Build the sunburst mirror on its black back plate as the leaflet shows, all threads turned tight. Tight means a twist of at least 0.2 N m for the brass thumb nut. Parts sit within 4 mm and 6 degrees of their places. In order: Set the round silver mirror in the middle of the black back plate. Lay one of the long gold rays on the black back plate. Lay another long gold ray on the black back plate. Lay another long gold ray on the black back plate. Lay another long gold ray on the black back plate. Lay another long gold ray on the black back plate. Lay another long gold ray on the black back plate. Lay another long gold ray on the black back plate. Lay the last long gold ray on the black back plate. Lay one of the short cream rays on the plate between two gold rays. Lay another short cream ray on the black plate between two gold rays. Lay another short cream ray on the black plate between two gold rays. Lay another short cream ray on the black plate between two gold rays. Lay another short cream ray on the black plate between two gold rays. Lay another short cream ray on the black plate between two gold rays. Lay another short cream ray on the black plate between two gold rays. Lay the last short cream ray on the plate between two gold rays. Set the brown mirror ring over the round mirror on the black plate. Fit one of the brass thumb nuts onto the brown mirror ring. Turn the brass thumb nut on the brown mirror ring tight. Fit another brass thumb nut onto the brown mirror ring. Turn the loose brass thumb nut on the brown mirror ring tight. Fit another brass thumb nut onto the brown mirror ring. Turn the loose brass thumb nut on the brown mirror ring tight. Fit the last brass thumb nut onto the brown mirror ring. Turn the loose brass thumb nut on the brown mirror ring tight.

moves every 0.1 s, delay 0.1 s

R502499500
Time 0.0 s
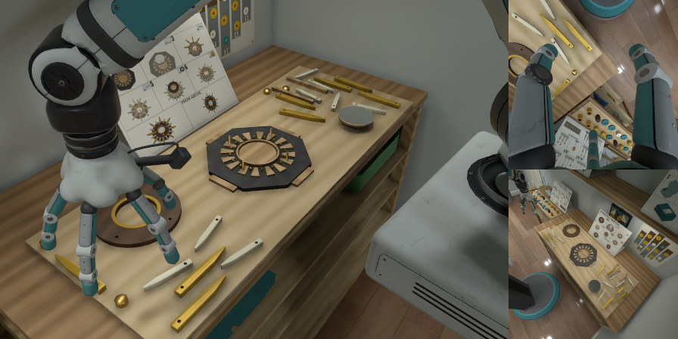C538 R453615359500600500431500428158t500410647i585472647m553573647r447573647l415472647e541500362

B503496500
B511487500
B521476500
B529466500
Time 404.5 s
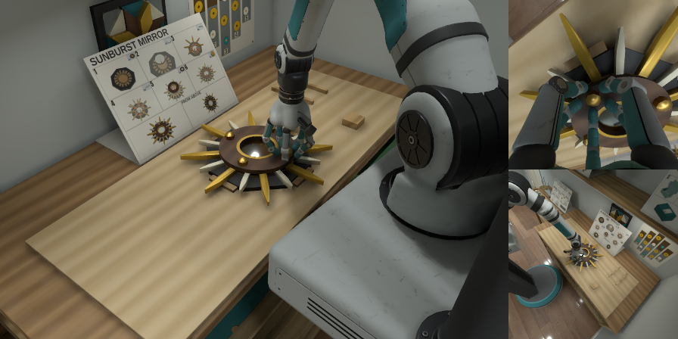C538 R523669484500600500409500541039t500473647i527491646m516522646r484522646l474492646e540522429

R501499499501449500500
R501499499501450500500
R500498500500450500500
R500498500500449500500
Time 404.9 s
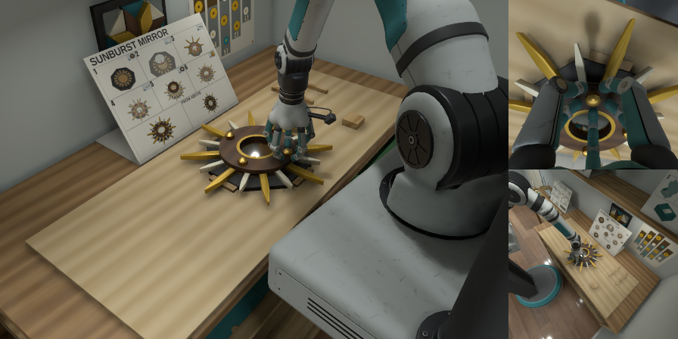C538 R523669484500600501406500466039t500473647i527491646m516522646r484522646l474492646e540522428

R501499499500449500500
R501499499501449500500
R500499499501449500500
R500499499500450499500
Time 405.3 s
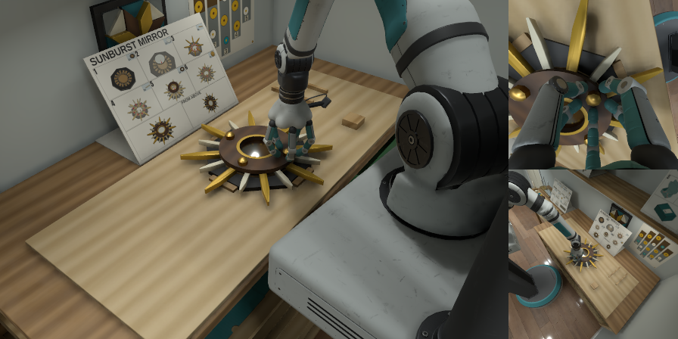C538 R523669484499600500457500410039t500473647i527491646m516522646r484522646l474492646e540522428

R501499499500465500500
R501499499500486500500
R501499499500497500500
hold
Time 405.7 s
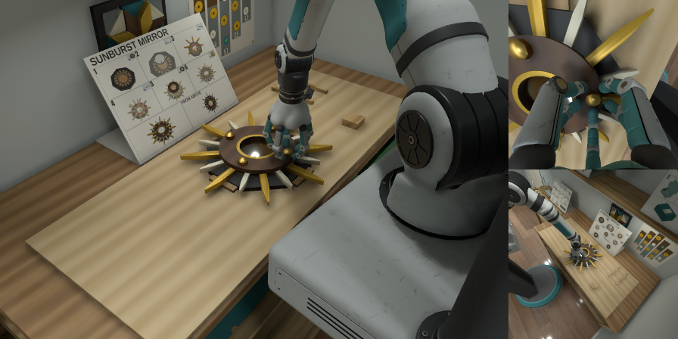C538 R523669484500600500506500400039t500473647i527491646m516522646r484522646l474492646e540522428

hold
hold
R500499499500501500500t500504500i496501500m498497500r502497500l504501500
Rt500505500m497496500r503496500
R500499500500501500500t500505500i495501500l505501500
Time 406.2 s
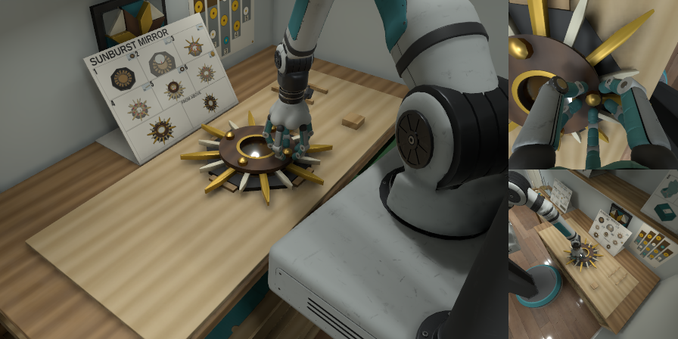C538 R523669484500600500507500400038t500474647i526492647m516522646r484522647l474492646e540522428

R501499500500502500500t500505500i495502500m497496500r503496500l505501500
R501500499501504500500t500505500i495502500m497496500r503496500l505501500
R501500499501509500500t500505500i495502500m497496500r503496500l505502500
R500499499500517500500t500505500i495502500m497496500r503496500l505502500
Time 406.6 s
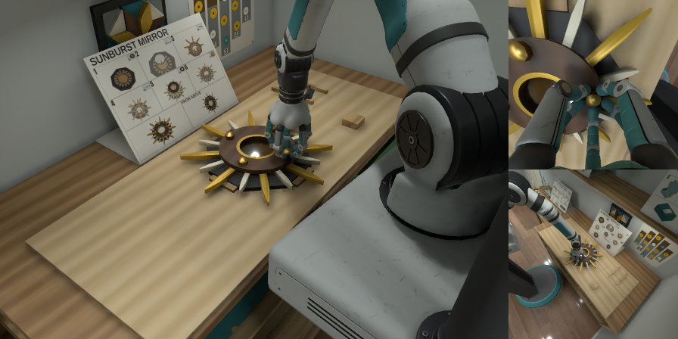C538 R523669484500600501503501400026t500480647i520493647m512517647r487517647l480493647e540522428

R500499499500529500500t500500499i495502500m500500499r500499500l500500499
R500500499500540500500t500509495i488504493m492490493r507489493l512503493
R500501499500547501500t500517490i477507485m485480485r514480485l523507485
R500501499500550501500t500524485i470510476m480474478r519473477l531509478
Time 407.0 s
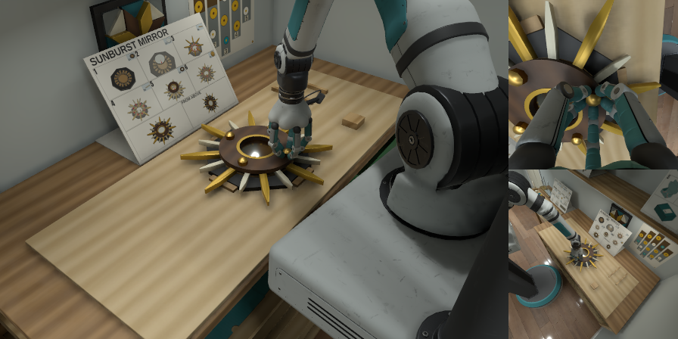C538 R523669484500600501462501408022t500482647i517494647m512515646r489516647l482494646e540522428

R500500499500551500500
R500500500500551500500t500522486i471510478m481476479r517475479
R500499500500551500500
R500499500500551501500m480477479l530507479
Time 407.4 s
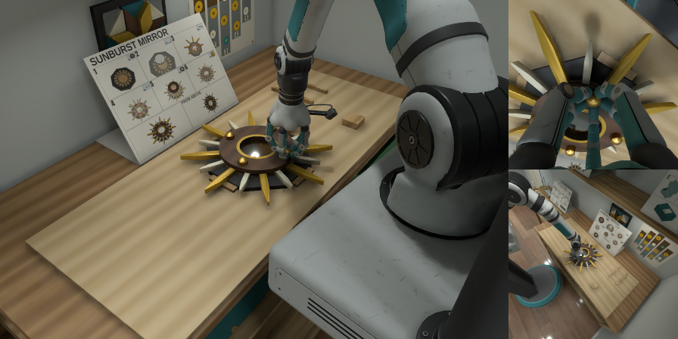C538 R523670484500600501408500460019t500484646i516494646m511514646r491515646l483495646e540523429

R500499500500550501500
R500499500500551501500
R500499500500551500500
R500499500500551500500
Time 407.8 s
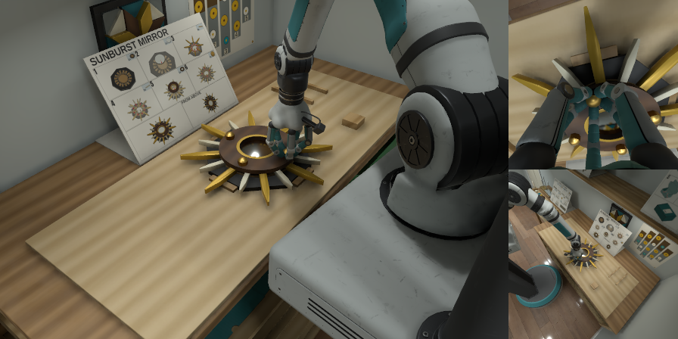C538 R523670484500600501407500536019t500483646i516494646m511514646r491515646l483495646e540523429

R500499500500551501500r516474479
R500499500500551501500
R500499500500551501500
R500499500501551500500i472513478m478478479r513473479l529507480
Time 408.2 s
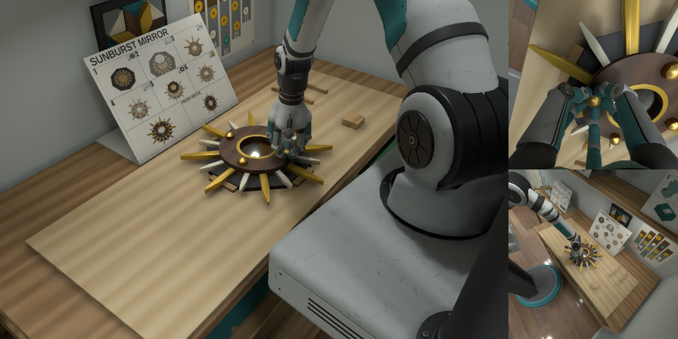C538 R523670484500600500458500591019t500484646i516493646m512513646r492515646l484495645e540523429

R500499500501551500500
R500499500501551501500i472515478m475480479r511471479l529504480
R500499500500551501500
R500499501500548500500i473517478m474481479r509470479l529501481
